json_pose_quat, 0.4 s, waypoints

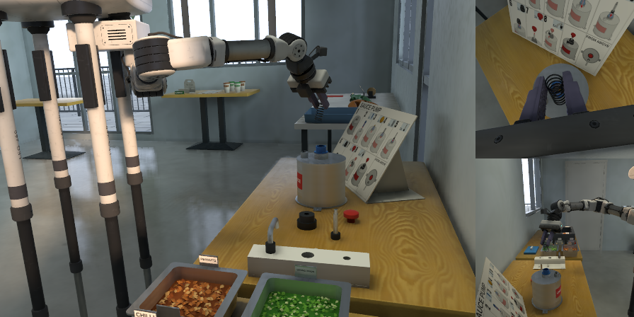R 765 -95 311, 45 49 -75, 74 -67 0, 22. Base. Camera 519 -1324 467, -1 97 -25, 100 0 -5
{"arm": {"position": [0.765, -0.095, 0.311], "rotation": [0.143, -0.853, -0.380, -0.327], "gripper": 0.022}, "base": [0.000, 0.000, 0.000]}

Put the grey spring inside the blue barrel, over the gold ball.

{"arm": {"position": [0.771, -0.078, 0.259], "rotation": [0.158, -0.837, -0.318, -0.415], "gripper": 0.020}}
